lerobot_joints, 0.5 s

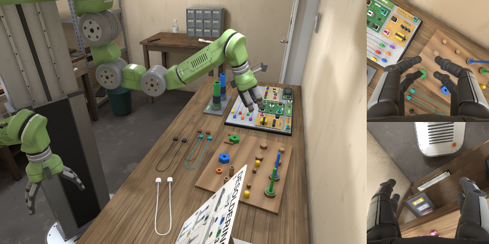R joints -15 -54 56 112 118 150 48, 272 -146 841, 0 0 -100, 9 100 0, 126, tips 18 -74 147, 18 74 147, -18 74 147, -18 -74 147. L joints 34 7 64 54 126 128 -119, 523 535 991, 23 32 -92, 81 -59 0, 26, tips 19 21 147, 18 -21 147, -18 -21 147, -18 21 146. Torso joints 684. Base. Camera 959 -232 1427, -63 58 -51, 69 72 -3
{"right_j1.pos": -14.9, "right_j2.pos": -54.2, "right_j3.pos": 55.6, "right_j4.pos": 112.1, "right_j5.pos": 118.4, "right_j6.pos": 149.9, "right_j7.pos": 48.1, "right_grip.pos": 100, "right_thumb_x.pos": 18.4, "right_thumb_y.pos": -73.8, "right_thumb_z.pos": 146.7, "right_index_x.pos": 18.4, "right_index_y.pos": 73.7, "right_index_z.pos": 146.7, "right_middle_x.pos": -18.4, "right_middle_y.pos": 73.7, "right_middle_z.pos": 146.7, "right_ring_x.pos": -18.4, "right_ring_y.pos": -73.6, "right_ring_z.pos": 146.7, "left_j1.pos": 33.8, "left_j2.pos": 6.7, "left_j3.pos": 63.6, "left_j4.pos": 54.1, "left_j5.pos": 126.3, "left_j6.pos": 128.4, "left_j7.pos": -118.9, "left_grip.pos": 20, "left_thumb_x.pos": 18.6, "left_thumb_y.pos": 21.0, "left_thumb_z.pos": 146.6, "left_index_x.pos": 18.4, "left_index_y.pos": -20.7, "left_index_z.pos": 146.8, "left_middle_x.pos": -18.4, "left_middle_y.pos": -20.9, "left_middle_z.pos": 146.8, "left_ring_x.pos": -18.4, "left_ring_y.pos": 20.8, "left_ring_z.pos": 146.1, "t1.pos": 683.7, "forward.pos": 0.0, "left.pos": 0.0, "turn_left.pos": 0.0}

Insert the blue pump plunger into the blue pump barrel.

{"right_j1.pos": -14.9, "right_j2.pos": -54.3, "right_j3.pos": 55.6, "right_j4.pos": 112.2, "right_j5.pos": 118.4, "right_j6.pos": 149.9, "right_j7.pos": 48.1, "right_grip.pos": 100, "right_thumb_x.pos": 18.4, "right_thumb_y.pos": -73.8, "right_thumb_z.pos": 146.7, "right_index_x.pos": 18.4, "right_index_y.pos": 73.6, "right_index_z.pos": 146.7, "right_middle_x.pos": -18.4, "right_middle_y.pos": 73.6, "right_middle_z.pos": 146.7, "right_ring_x.pos": -18.4, "right_ring_y.pos": -73.6, "right_ring_z.pos": 146.7, "left_j1.pos": 23.6, "left_j2.pos": 21.5, "left_j3.pos": 50.2, "left_j4.pos": 46.6, "left_j5.pos": 133.8, "left_j6.pos": 116.5, "left_j7.pos": -113.2, "left_grip.pos": 20, "left_thumb_x.pos": 18.6, "left_thumb_y.pos": 21.3, "left_thumb_z.pos": 146.6, "left_index_x.pos": 18.4, "left_index_y.pos": -20.6, "left_index_z.pos": 146.1, "left_middle_x.pos": -18.4, "left_middle_y.pos": -20.8, "left_middle_z.pos": 146.0, "left_ring_x.pos": -18.4, "left_ring_y.pos": 21.1, "left_ring_z.pos": 146.2, "t1.pos": 683.7, "forward.pos": -0.1, "left.pos": 0.1, "turn_left.pos": 0.0}
